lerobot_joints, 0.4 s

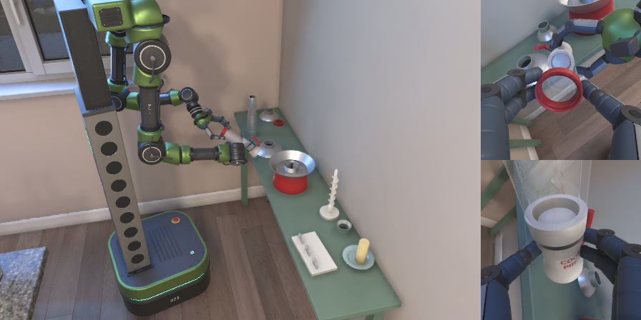R joints 13 -15 97 45 -76 -42, 491 -132 809, 77 59 -23, 47 -28 84, 39, tips 0 -29 145, 12 28 146, -12 27 146. L joints -31 -20 120 41 -70 36, 399 -60 884, 69 -49 -52, -71 -60 -37, 40, tips 0 28 145, 12 -28 146, -12 -29 146. Torso joints 633. Base. Camera -201 -1447 1806, 36 73 -58, 89 -45 -1
{"right_j1.pos": 13.0, "right_j2.pos": -14.5, "right_j3.pos": 97.1, "right_j4.pos": 44.6, "right_j5.pos": -76.5, "right_j6.pos": -41.7, "right_grip.pos": 31, "right_thumb_x.pos": 0.0, "right_thumb_y.pos": -28.8, "right_thumb_z.pos": 144.8, "right_index_x.pos": 11.5, "right_index_y.pos": 28.2, "right_index_z.pos": 145.8, "right_middle_x.pos": -11.5, "right_middle_y.pos": 27.2, "right_middle_z.pos": 145.7, "left_j1.pos": -30.9, "left_j2.pos": -20.4, "left_j3.pos": 119.7, "left_j4.pos": 41.2, "left_j5.pos": -69.6, "left_j6.pos": 36.2, "left_grip.pos": 32, "left_thumb_x.pos": 0.0, "left_thumb_y.pos": 28.2, "left_thumb_z.pos": 144.8, "left_index_x.pos": 11.5, "left_index_y.pos": -28.4, "left_index_z.pos": 146.3, "left_middle_x.pos": -11.5, "left_middle_y.pos": -29.1, "left_middle_z.pos": 146.5, "t1.pos": 632.7, "forward.pos": 0.0, "left.pos": 0.0, "turn_left.pos": 0.0}

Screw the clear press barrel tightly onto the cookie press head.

{"right_j1.pos": 13.1, "right_j2.pos": -14.7, "right_j3.pos": 97.5, "right_j4.pos": 44.6, "right_j5.pos": -76.7, "right_j6.pos": -41.7, "right_grip.pos": 19, "right_thumb_x.pos": 0.0, "right_thumb_y.pos": 2.2, "right_thumb_z.pos": 133.3, "right_index_x.pos": 11.5, "right_index_y.pos": 1.2, "right_index_z.pos": 136.3, "right_middle_x.pos": -11.5, "right_middle_y.pos": 1.4, "right_middle_z.pos": 136.3, "left_j1.pos": -41.5, "left_j2.pos": -16.6, "left_j3.pos": 121.8, "left_j4.pos": 3.4, "left_j5.pos": -85.9, "left_j6.pos": 10.0, "left_grip.pos": 20, "left_thumb_x.pos": 0.0, "left_thumb_y.pos": 8.0, "left_thumb_z.pos": 138.7, "left_index_x.pos": 11.5, "left_index_y.pos": -9.8, "left_index_z.pos": 140.7, "left_middle_x.pos": -11.5, "left_middle_y.pos": -10.3, "left_middle_z.pos": 141.7, "t1.pos": 632.8, "forward.pos": 0.0, "left.pos": 0.0, "turn_left.pos": 0.0}
